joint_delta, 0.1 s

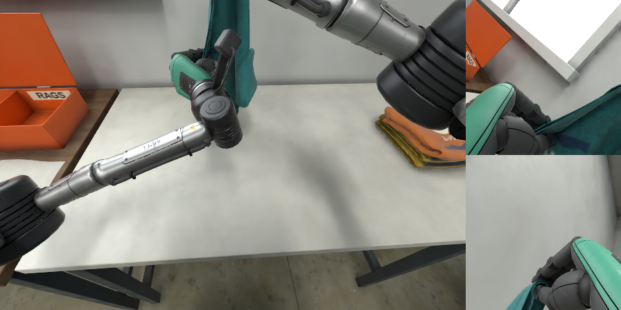R joints 109 9 -74 86 -21 -99 68, 644 -31 489, 85 -46 -24, 21 -13 97, 0, tips 16 39 125, 22 53 126, 4 49 126, -13 47 121, -27 49 110. L joints 70 20 -68 107 -29 -95 152, 629 25 245, 95 -31 -11, -32 -93 -17, 0, tips 15 -36 125, 22 -50 126, 4 -51 126, -13 -49 122, -28 -51 109. Torso joints 181. Base. Head -4 36. Camera 176 -6 423, 67 -6 -74, -7 -100 1

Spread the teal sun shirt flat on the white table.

Rt501525489i498484494m501494497l500500500 L500500500500500500500514t500505499i499487501m500488499r500490500l500488501 B500500500
